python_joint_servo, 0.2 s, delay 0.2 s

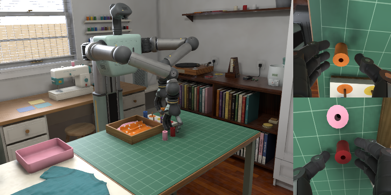R joints 93 9 -120 65 -64 14 -29, 619 -86 47, 0 -1 -100, -100 3 0, 46, tips 0 -32 145, 23 31 147, 0 31 147, -23 31 146. L joints 95 33 -122 134 -65 -17 5, 325 151 47, 0 -1 -100, 100 -2 0, 46, tips 0 33 145, 23 -31 146, 0 -31 147, -23 -31 147. Torso joints 754. Base. Camera 1536 -1150 624, -70 66 -27, 69 72 -4
right.servo_j([1.617, 0.151, -2.087, 1.140, -1.123, 0.244, -0.509])
right.gripper.move(0.046)
right.move_thumb(0.000, -0.032, 0.145)
right.move_index(0.023, 0.031, 0.147)
right.move_middle(0.000, 0.031, 0.147)
right.move_ring(-0.023, 0.031, 0.146)
left.servo_j([1.652, 0.576, -2.128, 2.343, -1.134, -0.304, 0.085])
left.gripper.move(0.046)
left.move_thumb(0.000, 0.033, 0.145)
left.move_index(0.023, -0.031, 0.146)
left.move_middle(0.000, -0.031, 0.147)
left.move_ring(-0.023, -0.031, 0.147)
torso.move(0.754)
base.move(0.000, 0.000, 0.000)

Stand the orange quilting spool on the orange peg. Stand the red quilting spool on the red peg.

right.servo_j([1.609, 0.148, -2.090, 1.130, -1.117, 0.243, -0.512])
right.gripper.move(0.042)
right.move_thumb(0.000, -0.029, 0.145)
right.move_index(0.023, 0.027, 0.147)
right.move_middle(0.000, 0.027, 0.147)
right.move_ring(-0.023, 0.028, 0.146)
left.servo_j([1.642, 0.576, -2.132, 2.335, -1.129, -0.313, 0.077])
left.gripper.move(0.041)
left.move_thumb(0.000, 0.030, 0.145)
left.move_index(0.023, -0.028, 0.146)
left.move_middle(0.000, -0.027, 0.147)
left.move_ring(-0.023, -0.027, 0.147)
